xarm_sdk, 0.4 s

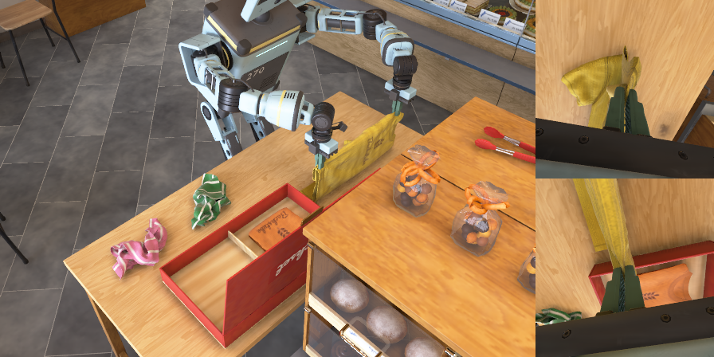R 630 -220 202, 0 -1 -100, 100 -1 0, 4. L 627 217 199, 0 -1 -100, 100 0 0, 4. Base. Camera 1512 -1250 1433, -54 48 -69, 68 73 -2
right.set_servo_cartesian([629.8, -220.2, 202.2, -179.8, 0.4, 89.7])
right.set_gripper_position(28)
left.set_servo_cartesian([627.3, 217.0, 199.0, -180.0, 0.4, 89.9])
left.set_gripper_position(31)
base.move(0.0, 0.0, 0.0)

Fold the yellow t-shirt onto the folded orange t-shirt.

right.set_servo_cartesian([640.4, -220.1, 191.3, -180.0, 0.4, 89.7])
right.set_gripper_position(20)
left.set_servo_cartesian([638.8, 216.5, 188.0, -180.1, 0.4, 89.9])
left.set_gripper_position(13)
